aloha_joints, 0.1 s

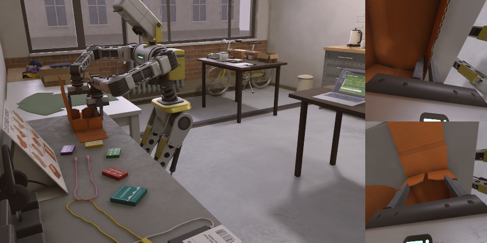R joints 91 43 -103 103 -93 77 -28, 438 -176 83, 2 0 -100, -100 3 -2, 90. L joints 73 15 -91 100 73 -87 -5, 369 -4 42, 0 0 -100, -100 1 0, 14. Torso joints 402. Base. Camera 713 1694 563, -43 -85 -31, -89 46 -2
[1.269, 0.265, -1.590, 1.747, 1.269, -1.524, -0.085, 0.13, 1.582, 0.752, -1.801, 1.802, -1.624, 1.341, -0.486, 0.81, 0.402, 0.000, 0.000, 0.000]

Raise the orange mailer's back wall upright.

[1.268, 0.266, -1.587, 1.747, 1.268, -1.527, -0.069, 0.49, 1.557, 0.745, -1.818, 1.792, -1.640, 1.319, -0.484, 0.82, 0.401, 0.000, 0.000, 0.001]
